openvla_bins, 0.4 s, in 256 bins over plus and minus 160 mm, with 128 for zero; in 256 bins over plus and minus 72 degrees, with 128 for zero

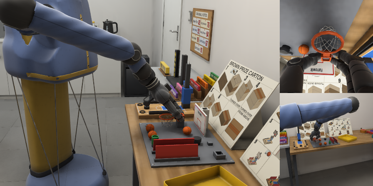R 171 99 1266, 62 72 32, -12 -32 94, 25, tips 0 -25 176, 15 22 178, -15 23 178. Base. Camera 534, 2 -95 -31

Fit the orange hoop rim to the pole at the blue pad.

129 104 124 129 124 133 16 128 128 128 128 127 128 128 128 128 128 128 128
